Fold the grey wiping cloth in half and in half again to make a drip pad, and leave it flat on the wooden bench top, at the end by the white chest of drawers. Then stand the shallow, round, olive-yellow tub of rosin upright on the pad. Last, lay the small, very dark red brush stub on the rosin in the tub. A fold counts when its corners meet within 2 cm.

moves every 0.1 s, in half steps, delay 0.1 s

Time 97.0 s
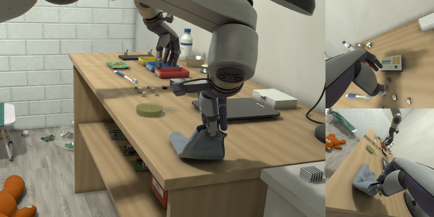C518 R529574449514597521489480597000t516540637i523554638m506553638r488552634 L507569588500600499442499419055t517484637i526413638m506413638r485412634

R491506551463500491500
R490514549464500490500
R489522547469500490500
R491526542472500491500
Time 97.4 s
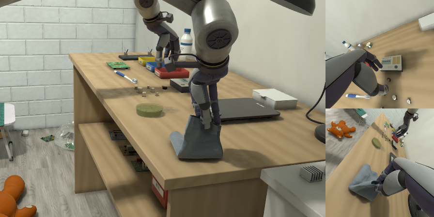C518 R527576459520598495488507599000t516541637i523554638m506553638r488552634 L507569588500600499442499419055t517484637i526413638m506413638r485412634

R492528539474500492500
R494528534478500495500
R494532529482500495500
R496530524487502495500
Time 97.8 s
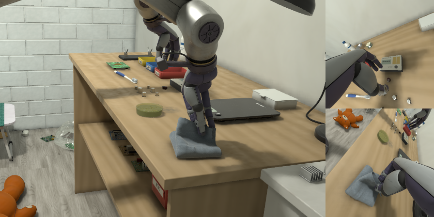C518 R526582466525594477489526596000t516541637i523554638m506553638r488552634 L507569588500600499442499419055t517484637i526413638m506413638r485412634

R495528518489502496500
R497518512
R498508505
hold
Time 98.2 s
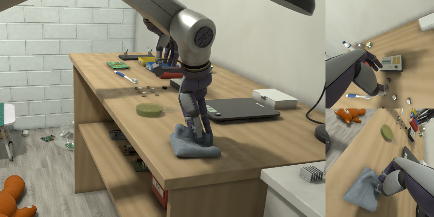C518 R525587469527592471491532594000t516541637i523554638m505553638r488552634 L507569588500600499442499419055t517484637i526413638m506413638r485412634

R500500500
hold
R500500500497498499500
R497500504493492499500
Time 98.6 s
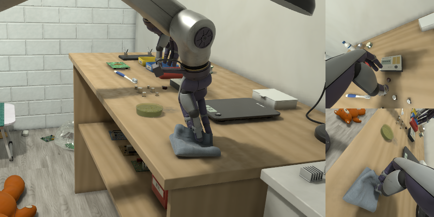C518 R525587469527592471491532594000t516541637i523554638m506553638r488552634 L507569588500600499442499419055t517484637i526413638m506413638r485412634

R493500510490486498500
R494500511489486496500
R495498509490490498500
R495500504493494499500
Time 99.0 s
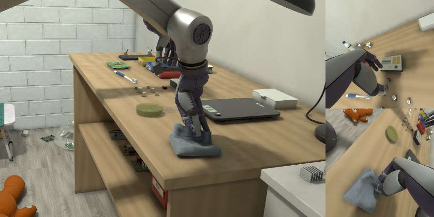C518 R524587471531589467483539591000t516541637i523554638m506553638r488552634 L507569588500600499442499419055t517484637i526413638m506413638r485412634

R499500503
hold
hold
hold
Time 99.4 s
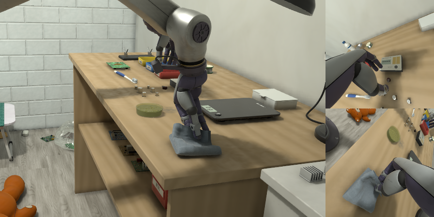C518 R524587471532588466482541589000t516541637i523554638m505553638r488552634 L507569588500600499442499419055t517484637i526413638m506413638r485412634

hold
hold
hold
hold
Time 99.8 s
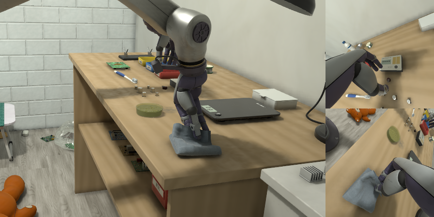C518 R524587471532588466482541589000t516541637i523554638m506553638r488552634 L507569588500600499442499419055t517484637i526413638m506413638r485412634

hold
hold
hold
hold
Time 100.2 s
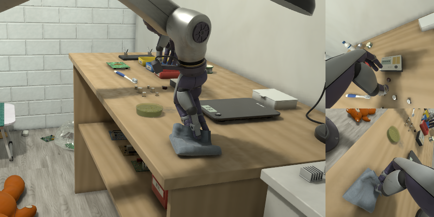C518 R524587471532588466482541589000t516541637i523554638m505553638r488552634 L507569588500600499442499419055t517484637i526413638m505413638r485412634

hold
hold
hold
R499498503t502520493i499489496m500495497r500502500
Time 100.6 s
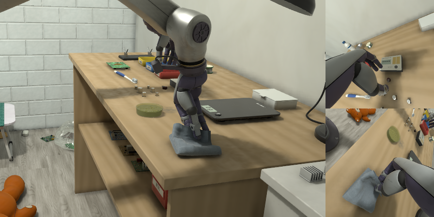C518 R524587471532588466482541589000t516541637i523554638m505553638r488552634 L507569588500600499442499419055t517484637i526413638m505413638r485412634

R499496507t501505497i500505500m500509500r499509501
R498496510t501483500i502525502m500525501r497528502
R497496508t501472500i503531501m500538502r497539501
R499494507m500527500r497528499
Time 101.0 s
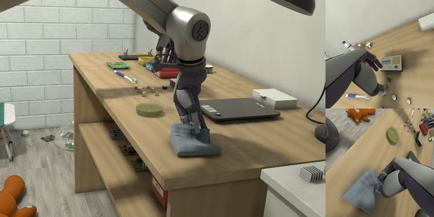C518 R524586473532588466482541589016t517535637i524568640m506569639r487570636 L507569588500600499442499419055t517484637i526413638m506413638r485412634

R499494507i502515497m500514498r499512498
R497496508i501507498
R497496508r500500499
R497494512
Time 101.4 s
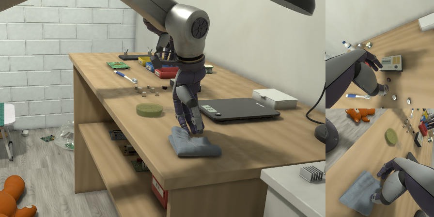C518 R523585474532588466482541589059t517513637i526589638m505589638r485590634 L507569588500600499442499419055t517484637i526413638m506413638r485412634

R496490520
R496488529
R495486531
R496490520
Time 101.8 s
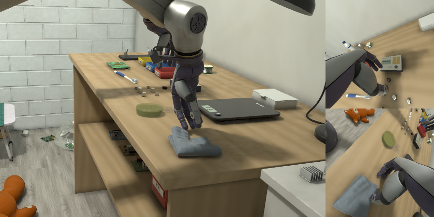C518 R522583479532588466482541589060t517513637i526589638m505590638r485590634 L507569588500600499442499419055t517484637i526413638m505413638r485412634

hold
hold
R501500488507500506500t500503500i500497500m500497500r500497500
R502500477512502512500t500509500i499492500m500492500r501492500
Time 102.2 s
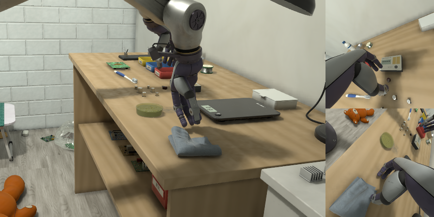C518 R522582481532589467481540590060t517513637i526589638m506590638r485590633 L507569588500600499442499419055t517484637i526413638m505413638r485412634

R505498463515506517500t500503500i500496501m500495500r501494500
R502498457518506520500t500506499i500497500m500499500r500495500
R502498453521506521500t500501500i500499500m500498500r500499500
R503500454521506521500t500504500i499495500m500495500r500495500
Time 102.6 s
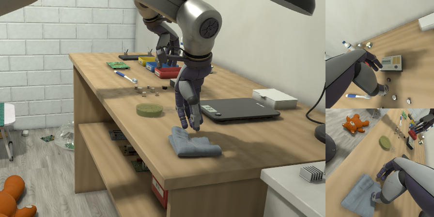C518 R522582473519596478480526595048t517520637i525584638m505585638r485583634 L507569588500600499442499419055t517484637i526413638m506413638r485412634

R504502456520504519500t500504500m500495500
R504506461521502517500t500505500i500495500m500496500
R503516472520502515500m500499500
R501526484517500512500t500511498i500494499m500496499
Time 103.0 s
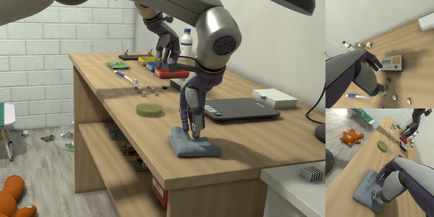C518 R522583465505600493480508598038t517524637i525579638m505579638r486579634 L507569588500600499442499419055t517484637i526413638m506413638r485412634

R501528493t500501500i500499500m500499500
R501524497
hold
R500504500501500502500
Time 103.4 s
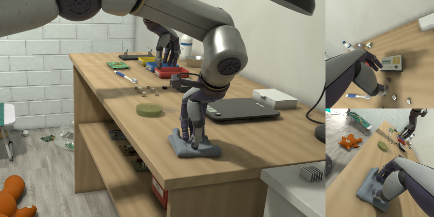C518 R522588464501600498480502598034t517527637i525577638m505577638r486579634 L507569588500600499442499419055t517484637i526413638m506413638r485412634

R500500500i500501500
hold
hold
hold
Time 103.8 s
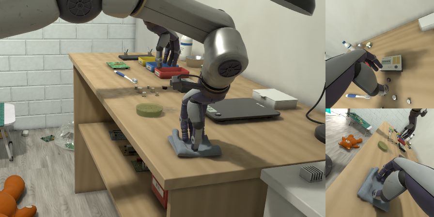C518 R522588464500600499480501598035t517526637i525577638m506578638r486579634 L507569588500600499442499419055t517484637i526413638m506413638r485412634

R500504500
R500506500
R500506500
R500504500
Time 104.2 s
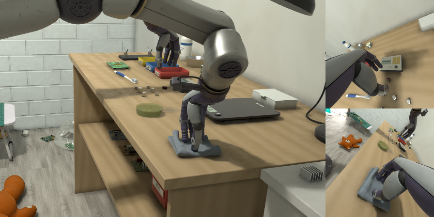C518 R522589464500600499480501598035t517526637i525577638m506577638r486579634 L507569588500600499442499419055t517484637i526413638m505413638r485412634

hold
hold
hold
R500504500t499500500
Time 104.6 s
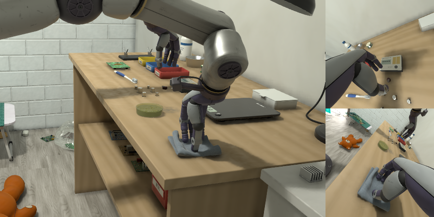C518 R522589464500600499480501598035t517525637i525577638m506577637r486579634 L507569588500600499442499419055t517484637i526413638m505413638r485412634

Rm500501501
R500506500
Rt500499500
hold
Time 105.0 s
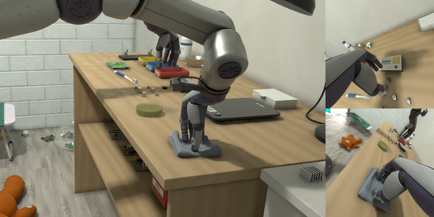C518 R522589464501600499480501598035t516526637i525577638m506577638r486579634 L507569588500600499442499419055t517484637i526413638m506413638r485412634

hold
Rm500502501
hold
hold
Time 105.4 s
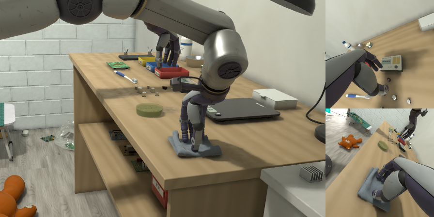C518 R522589464501600499480501598035t517525637i525577638m506577638r486579634 L507569588500600499442499419055t517484637i526413638m505413638r485412634

R502506499
R511506504t499500500
R519506507
R522506510
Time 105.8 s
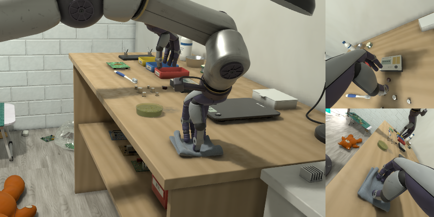C518 R523589464500600499480501598035t517525637i525577638m506577638r486579634 L507569588500600499442499419055t517484637i526413638m506413638r485412634

R525506511m500503501
R522506510i500501501
R517506508
R511506504
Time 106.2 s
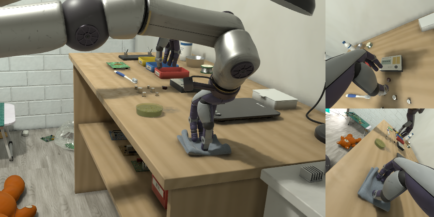C518 R528589466500600499480501598036t516525637i525578638m505578638r486579634 L507569588500600499442499419055t517484637i526413638m505413638r485412634

Rt500499500
Rt501500500i500501500
hold
R500502500497500499500
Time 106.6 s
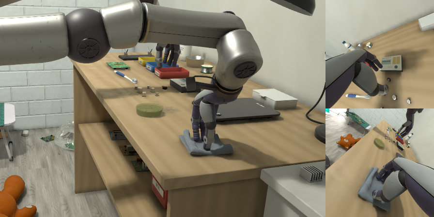C518 R529589466500600499480501598036t516525637i525578639m506578638r486579634 L507569588500600499442499419055t517484637i526413638m505413638r485412634

R500486500
R496468506497502499500t500497500i500503499m500504500r500503500
R482460533498506501500t500491500i501508499m500508499r499508500
R466462560500508504500t500486500i501513500m500512499r499513500
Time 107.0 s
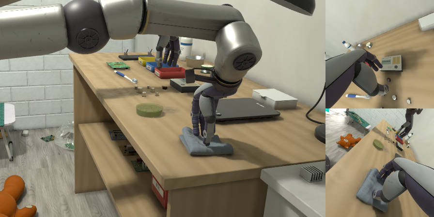C518 R528586467501600498480502598038t517525637i525579638m505580639r486579634 L507569588500600499442499419055t517484637i526413638m506413638r485412634

R457472578498510505500t500483500i502516500m500515500r499516500
R453480584498512505500t500482500i502517500m500516500r498517500
R450484587499514503500t500482500i502516500m500517500r498518500
R449488585498516501500t500484500i501514501m500517500r499513500
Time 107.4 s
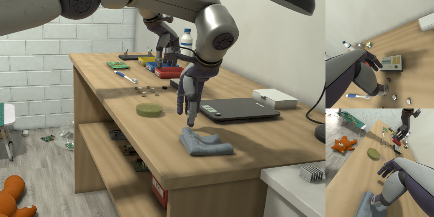C518 R520579482497600497488503599073t516507637i527596638m505597638r484597634 L507569588500600499442499419055t517484637i526413638m505413638r485412634

R448494588500516500500t500489499r499510500
R450500587502516499500t500494499i500505500r499507500
R450502583503518496500i500503499
R451504580505516496500r500502500
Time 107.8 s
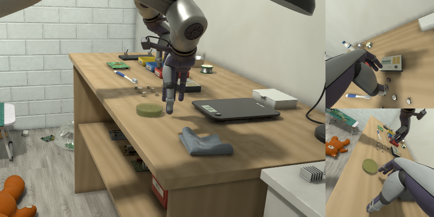C518 R507578504497600497502503600105t516490636i528611639m505614638r483613634 L507569588500600499442499419055t517484637i526413638m506413638r485412634

R458506570505514496500
R466504555505512496500
R475502540503510496500
R484502527501506497500
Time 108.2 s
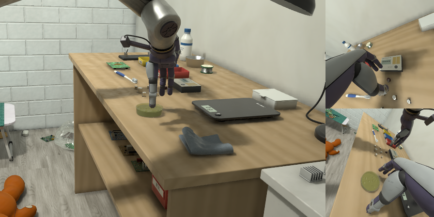C518 R499579518499600500512500599105t516489636i528613638m505614638r483614634 L507569588500600499442499419055t517484637i526413638m506413638r485412634

R491502513
hold
hold
hold
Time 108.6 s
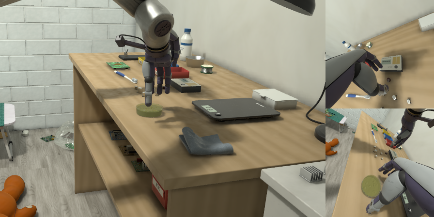C518 R497579521500600500514500599105t516489636i528613638m505614638r483614634 L507569588500600499442499419055t517484637i526413638m506413638r485412634

R499514503
R496530506500502500500
R496534506
R497532504
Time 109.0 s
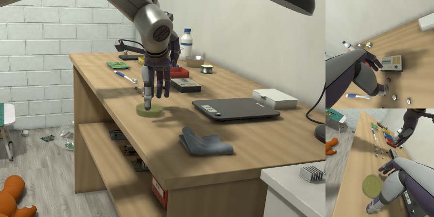C518 R497583522500600500515500599105t516489636i528613638m506614638r483614634 L507569588500600499442499419055t517484637i526413638m505413638r485412634

R500528500
R499522498
R500514500
R500506500
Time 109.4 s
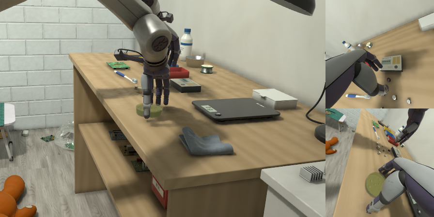C518 R497589522500600500515500599105t516489636i528613638m505614638r483614634 L507569588500600499442499419055t517484637i526413638m506413638r485412634

hold
hold
Rt500506501i500498500m500498500r500497500
Rt500512501i499493500m500492500r501492500
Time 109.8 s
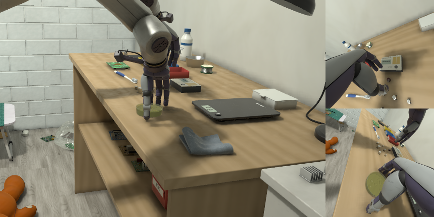C518 R497589522500600500515500599105t516489636i528613638m506614638r483614634 L507569588500600499442499419055t517484637i526413638m505413638r485412634

Rt500514501i499489500m500489500r501488500
Rt500511500i499489500m500489500r501488500
Rt500510500i499489500m500489500r501488500
Rt500504500i499490500m500489500r501490500
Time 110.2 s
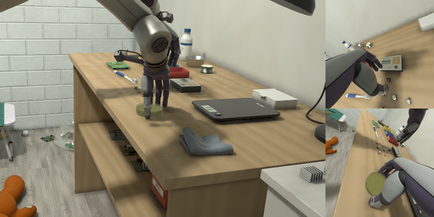C518 R497589522500600500515500599080t517505637i527601638m506602638r484601634 L507569588500600499442499419055t517484637i526413638m506413638r485412634

Rt500500499i500501500m500495500r500495500
Rt500499500i500501500m500500499r500497500
Rt500505500i500499500
Rt500510501i500495500m500499500
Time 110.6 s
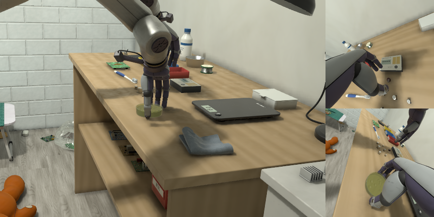C518 R497589522500600500515500599076t517505637i527599638m506596638r484594634 L507569588500600499442499419055t517484637i526413638m506413638r485412634

Rt500511500i500494500m500497500
Ri500494500
Rt501509500i499493500m500496500r500499500
hold
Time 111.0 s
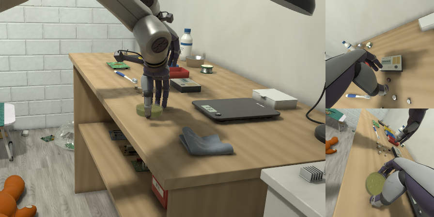C518 R497589522500600500515500599072t516508637i527598638m505596638r484593634 L507569588500600499442499419055t517484637i526413638m506413638r485412634

hold
R500482500r500499500
R500466500
R506460493
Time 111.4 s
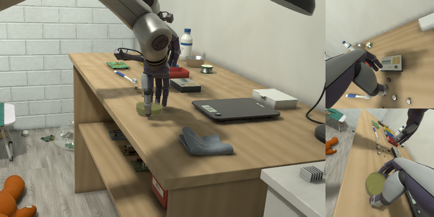C518 R497586522500600500515500599072t516508637i527597638m505596638r485592634 L507569588500600499442499419055t517484637i526413638m506413638r485412634

R512464483501498502500
R523474465501500502500
R533486447
R538494440
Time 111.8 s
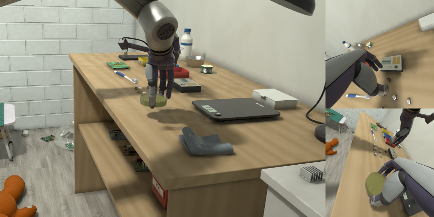C518 R499580518500600500515500599072t516508637i527597638m505596638r485592634 L507569588500600499442499419055t517484637i526413638m506413638r485412634

R541498437
R541498437
R543498436
R541498437498500501500
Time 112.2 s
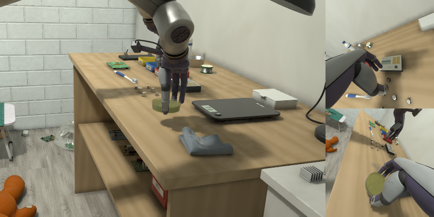C518 R509579502500600501515499599072t516508637i527597638m505596638r485592634 L507569588500600499442499419055t517484637i526413638m505413638r485412634

R541498437
R540498439
R542498439
R541498437
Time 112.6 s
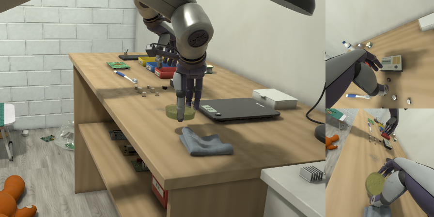C518 R518579488499600500515500599072t516508637i527597638m505596638r485592634 L507569588500600499442499419055t517484637i526413638m506413638r485412634

R541498437
R539498438
R536500441499500498500
R532504450
